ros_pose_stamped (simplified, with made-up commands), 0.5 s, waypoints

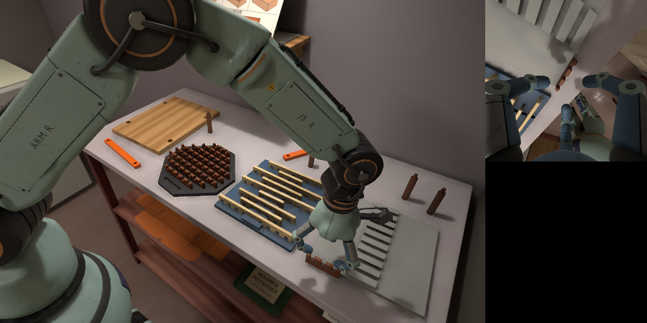R 364 -390 921, -2 -1 -100, -100 -6 2, 56, tips 0 -35 137, 31 18 137, -31 18 137. Camera -14 -470 1455, 61 48 -63, 60 -80 -3
pose: {position: {x: 0.3643, y: -0.3904, z: 0.9215}, orientation: {x: 0.728, y: -0.685, z: -0.003, w: 0.008}}
gripper: {position: 0.0557}
thumb: {thumb_x: 0.0000, thumb_y: -0.0355, thumb_z: 0.1366}
index: {index_x: 0.0311, index_y: 0.0178, index_z: 0.1370}
middle: {middle_x: -0.0314, middle_y: 0.0181, middle_z: 0.1367}

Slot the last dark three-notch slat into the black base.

pose: {position: {x: 0.3640, y: -0.3902, z: 0.9209}, orientation: {x: 0.728, y: -0.685, z: -0.004, w: 0.008}}
gripper: {position: 0.0868}
thumb: {thumb_x: 0.0000, thumb_y: -0.0565, thumb_z: 0.1466}
index: {index_x: 0.0491, index_y: 0.0278, index_z: 0.1470}
middle: {middle_x: -0.0484, middle_y: 0.0281, middle_z: 0.1467}
